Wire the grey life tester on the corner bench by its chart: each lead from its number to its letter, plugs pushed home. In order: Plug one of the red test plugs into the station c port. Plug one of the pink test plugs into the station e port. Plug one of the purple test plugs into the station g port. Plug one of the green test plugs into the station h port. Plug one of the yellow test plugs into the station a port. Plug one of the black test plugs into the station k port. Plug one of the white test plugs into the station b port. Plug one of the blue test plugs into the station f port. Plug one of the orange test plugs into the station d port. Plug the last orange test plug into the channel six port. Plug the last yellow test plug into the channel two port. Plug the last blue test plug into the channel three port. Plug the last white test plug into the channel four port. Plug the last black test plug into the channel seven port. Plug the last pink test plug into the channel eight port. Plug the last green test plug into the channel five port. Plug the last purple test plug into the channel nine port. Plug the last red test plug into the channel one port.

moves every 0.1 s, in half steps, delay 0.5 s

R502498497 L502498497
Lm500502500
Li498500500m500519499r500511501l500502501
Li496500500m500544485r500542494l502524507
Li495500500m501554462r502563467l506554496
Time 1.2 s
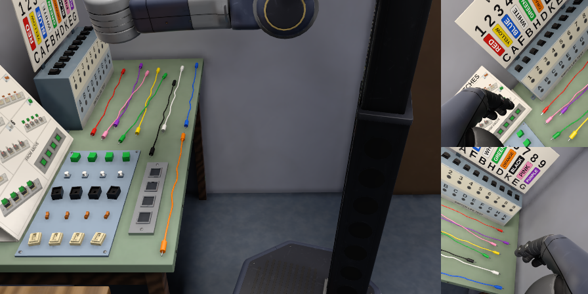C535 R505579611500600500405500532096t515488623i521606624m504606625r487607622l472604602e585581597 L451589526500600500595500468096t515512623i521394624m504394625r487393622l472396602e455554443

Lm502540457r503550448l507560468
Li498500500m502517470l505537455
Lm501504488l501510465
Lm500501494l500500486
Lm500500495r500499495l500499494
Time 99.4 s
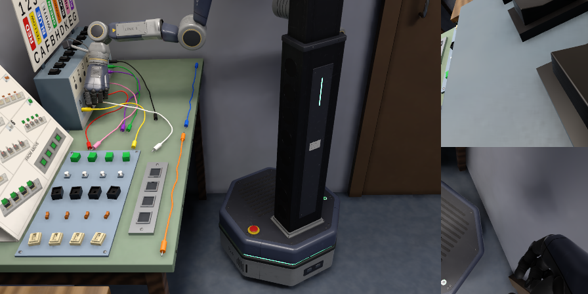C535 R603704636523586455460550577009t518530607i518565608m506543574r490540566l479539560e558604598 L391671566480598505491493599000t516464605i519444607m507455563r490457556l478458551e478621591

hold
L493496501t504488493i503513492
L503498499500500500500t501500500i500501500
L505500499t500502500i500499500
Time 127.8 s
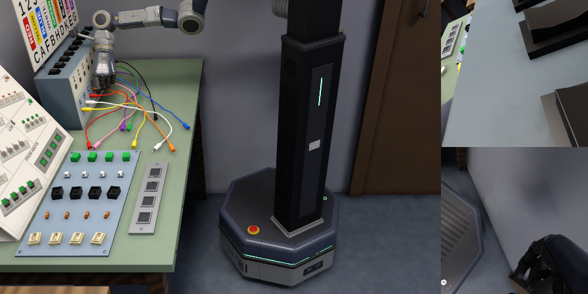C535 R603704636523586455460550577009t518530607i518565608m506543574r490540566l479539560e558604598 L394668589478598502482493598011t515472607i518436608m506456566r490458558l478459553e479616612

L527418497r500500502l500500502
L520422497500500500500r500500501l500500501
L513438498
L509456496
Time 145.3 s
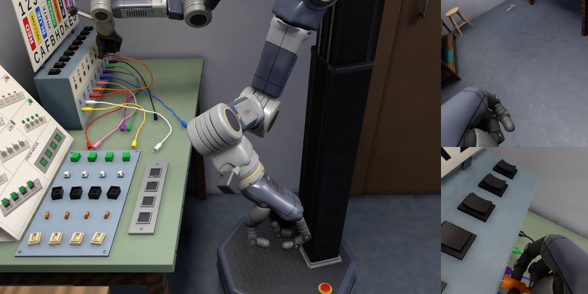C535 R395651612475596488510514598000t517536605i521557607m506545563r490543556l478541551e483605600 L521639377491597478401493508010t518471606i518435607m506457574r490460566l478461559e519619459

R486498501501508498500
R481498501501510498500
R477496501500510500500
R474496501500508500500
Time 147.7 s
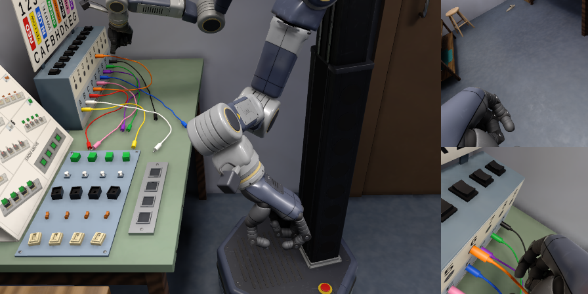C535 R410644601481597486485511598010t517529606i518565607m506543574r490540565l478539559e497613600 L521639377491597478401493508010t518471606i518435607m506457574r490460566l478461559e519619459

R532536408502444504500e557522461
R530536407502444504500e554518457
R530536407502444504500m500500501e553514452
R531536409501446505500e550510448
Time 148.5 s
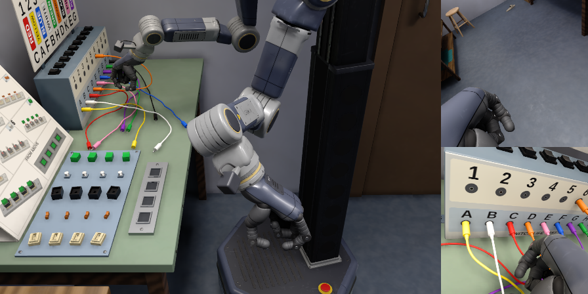C535 R423660560492598479416505554010t517529606i518565607m506543574r490540566l478539560e522623584 L521639377491597478401493508010t518471606i518435607m506457574r490460566l478461559e519619459

R524526433498470503500
R521520447499478502500
R515514462500486500500
R508506482
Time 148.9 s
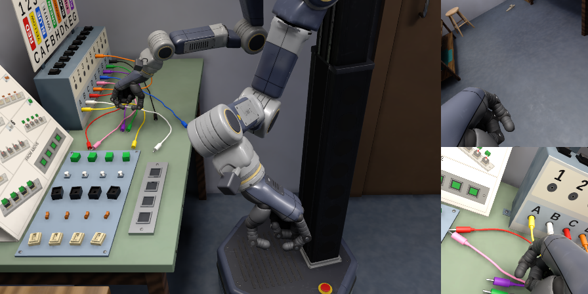C535 R428667541497597478402501520010t517529606i518565607m506543574r490540566l478539560e524623586 L521639377491597478401493508010t518471606i518435607m506457574r490460566l478461559e519619459

hold
R501500503499500502500
hold
hold
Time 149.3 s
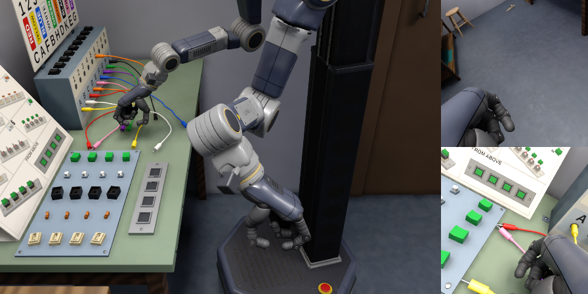C535 R432672529500597477400500502010t517529606i518565607m506543574r490540566l478539560e523623586 L521639377491597478401493508010t518471606i518435607m506457574r490460566l478461559e519619459

R501508494
R499520486500498500500
R498528478500496500500
R499532477
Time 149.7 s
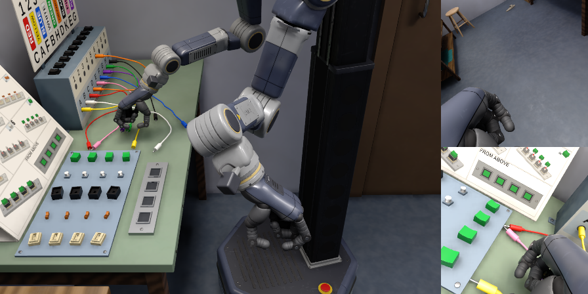C535 R432672528499597477400500502010t517529606i518565607m506543574r490540566l478539560e523623586 L521639377491597478401493508010t518471606i518435607m506457574r490460566l478461559e519619459

R502532480500498500500
R501528489
R501522498
R503520499
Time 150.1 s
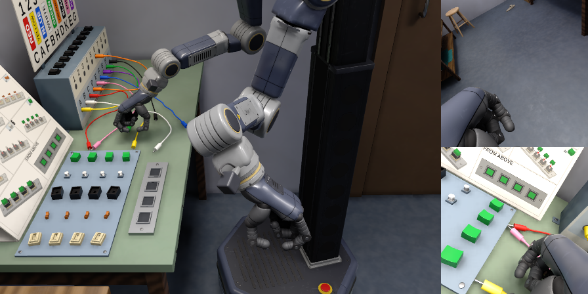C535 R432676525500597477400500500010t517529606i518565607m506543574r490540566l478539560e524624582 L521639377491597478401493508010t518471606i518435607m506457574r490460566l478461559e519619459

R502512501
hold
Rt500500501
hold
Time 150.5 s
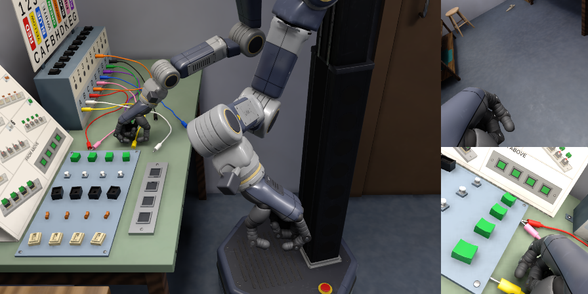C535 R432683522500597477400500499010t517529606i518565607m506543574r490540566l478539560e522624580 L521639377491597478401493508010t518471606i518435607m506457574r490460566l478461559e519619459

Rt500504501i500497501
Rt500505500i500496500
Ri500495500
Rt500503500i501495500
Ri501495500
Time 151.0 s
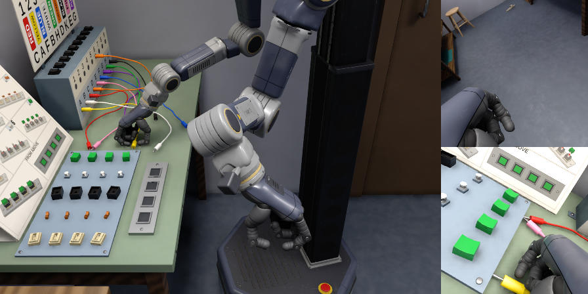C535 R432684522500597477400500499010t517529606i518565607m506543574r490540566l478539560e521624580 L521639377491597478401493508010t518471606i518435607m506457574r490460566l478461559e519619459

Rt500502500i501495500
Rt500500499i500498499
Rt501506497i501493496m500500497r500501498l501501498
Rt501512493i502489492r500500497
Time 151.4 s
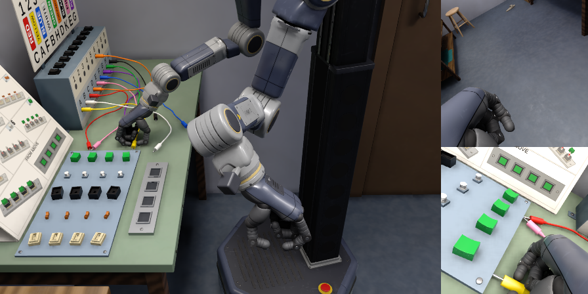C535 R432684522500597477400500499004t518533606i518560608m506543574r490540566l478539560e521624580 L521639377491597478401493508010t518471606i518435607m506457574r490460566l478461559e519619459

Rt502514493i503488492m500500497l501501497
Rt501510496i502490496m500500497r500500497
Rt500505498i501494498m500500497r500500497l501500498
R502496501t500505498m500500497r500500497l500500498
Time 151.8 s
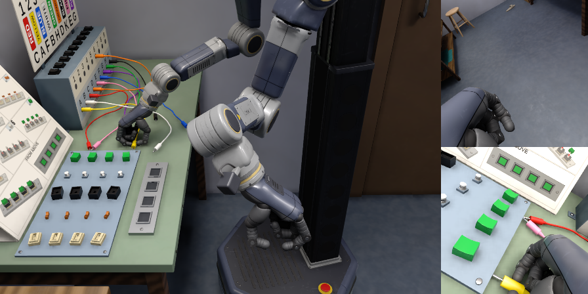C535 R432684522500597477400500499002t518533606i519558608m506543574r490540566l478539559e521624580 L521639377491597478401493508010t518471606i518435607m506457574r490460566l478461559e519619459

R502486501m500500497r500500497l500500498
R501474503m500500497l500500498
R499470511500508500500m500500497r500501497l500501498
R494470519500516500500
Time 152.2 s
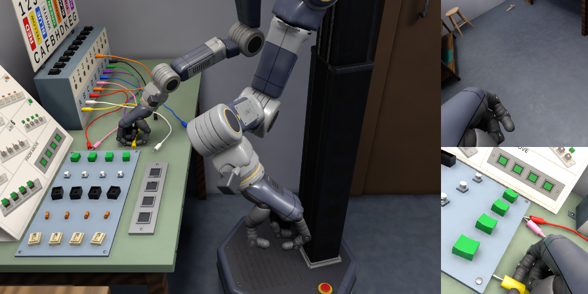C535 R432684522500597477400500499001t518535605i519557608m507544569r490540562l479540556e522624580 L521639377491597478401493508010t518471606i518435607m506457574r490460566l478461559e519619459

R486472533499528497500m500501498l500501498
R481474545500538496500
R477470552500548496500m500501498r500501499
R476462555499554495500
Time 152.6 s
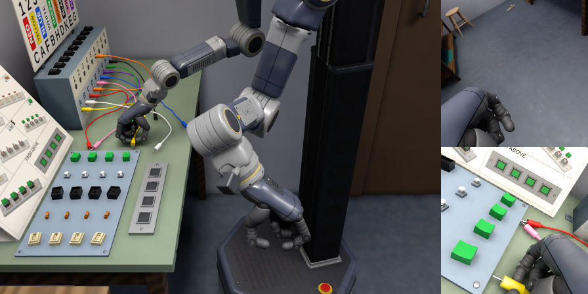C535 R431680523500597477400500502001t518534606i518557608m507544566r490540559l478540553e523624579 L521639377491597478401493508010t518471606i518435607m506457574r490460566l478461559e519619459

R474456554498556496500
R475454552498556496500t501507497i502492496r500501499
R475452552498556496500t501509496i502491495
R475452552498554496500t501508496e433482517
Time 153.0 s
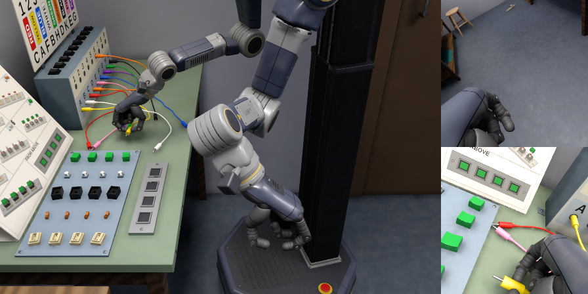C535 R427674531496597478404503529001t518534606i518557608m507545564r490541557l478541551e520624580 L521639377491597478401493508010t518471606i518435607m506457574r490460566l478461559e519619459

R476452553498554496500t501509496
R476452553496556495500t501507497i501492496
R477452552496556495500t501506498i501494497
R476454551496556495500t501507497i501492496
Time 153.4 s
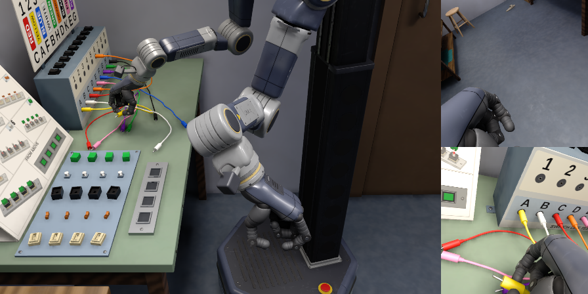C535 R421664543489597479425506565001t518535606i519557608m507545563r490542556l478541551e510622583 L521639377491597478401493508010t518471606i518435607m506457574r490460566l478461559e519619459

R476454551497554498500t501506497i501493496
R476458546497550498500
R474480538497542498500e451474497
R469502526498532499500
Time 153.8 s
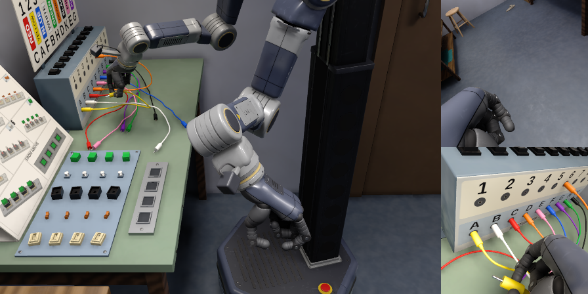C535 R415654554484597481458510590001t518534606i519557608m507545563r490542556l478541551e497618585 L521639377491597478401493508010t518471606i518435607m506457574r490460566l478461559e519619459

R470518515498520499500
R476522505500510500500
R489514503499504502500
R497504501
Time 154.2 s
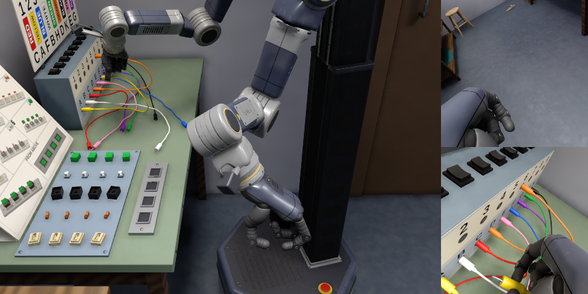C535 R409646564479597485494514599001t518534606i519557608m507545563r490543556l478541551e486613584 L521639377491597478401493508010t518471606i518435607m506457574r490460566l478461559e519619459

hold
hold
hold
hold
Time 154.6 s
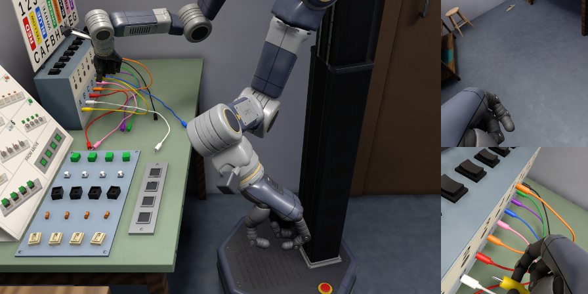C535 R404650566478597487504514599001t518534606i519557608m507545563r490543556l478541551e481610582 L521639377491597478401493508010t518471606i518435607m506457574r490460566l478461559e519619459

hold
R503498499
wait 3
R491500504501506498500
R481500505501510498500
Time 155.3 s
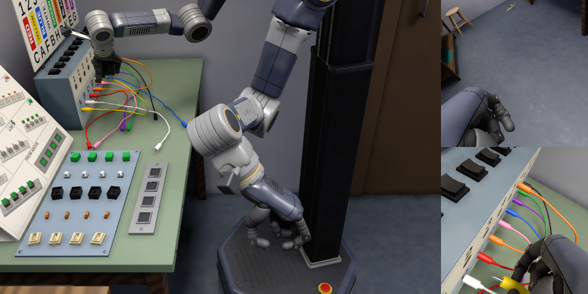C535 R404650566478597487504515599001t518534606i519557608m507545563r490543556l478541551e481611582 L521639377491597478401493508010t518471606i518435607m506457574r490460566l478461559e519619459

R477500503
R479498500498502499500
R483498502
R485498503500500500500
R487498502
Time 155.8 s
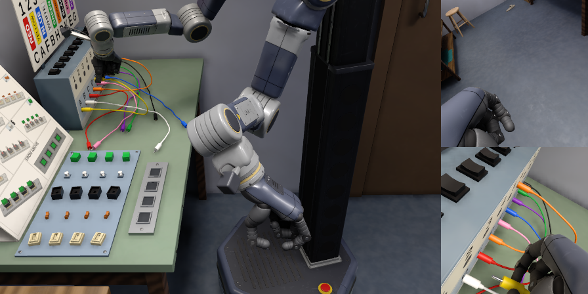C535 R402650566478597488507514599001t518534606i519557608m507545563r490543556l478541551e479609581 L521639377491597478401493508010t518471606i518435607m506457574r490460566l478461559e519619459

R486498501500502500500
R486500501500506500500
R486500501500508500500
hold
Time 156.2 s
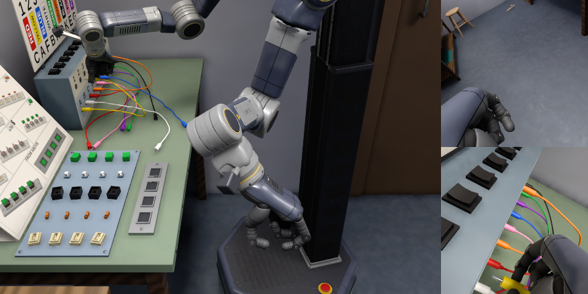C535 R397650566479597488509515599001t518534606i519557608m507545563r490543556l478541551e475606580 L521639377491597478401493508010t518471606i518435607m506457574r490460566l478461559e519619459

Rt502506497
Rt503508497i501491495
Rt502509496i501490493
R499498502500500500500t503513494i502486491
